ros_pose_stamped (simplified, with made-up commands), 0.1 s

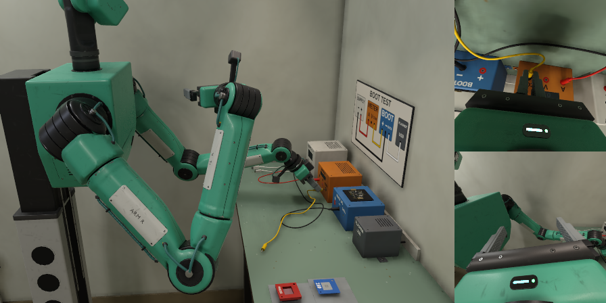R 384 -90 1319, -31 95 -7, 95 31 -1, 110. L 786 220 874, 67 -1 -74, 2 100 1, 9. Base. Camera 363 -1129 1530, 6 94 -34, 100 -7 -2
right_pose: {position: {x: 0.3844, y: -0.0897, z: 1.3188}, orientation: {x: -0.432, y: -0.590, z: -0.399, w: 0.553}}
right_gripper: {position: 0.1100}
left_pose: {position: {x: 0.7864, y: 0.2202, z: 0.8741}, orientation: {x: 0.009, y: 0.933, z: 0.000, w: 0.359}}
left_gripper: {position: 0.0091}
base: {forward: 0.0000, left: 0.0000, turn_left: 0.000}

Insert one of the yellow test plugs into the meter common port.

right_pose: {position: {x: 0.3844, y: -0.0898, z: 1.3188}, orientation: {x: -0.432, y: -0.590, z: -0.400, w: 0.552}}
left_pose: {position: {x: 0.7936, y: 0.2208, z: 0.8742}, orientation: {x: 0.009, y: 0.933, z: 0.000, w: 0.359}}
left_gripper: {position: 0.0000}
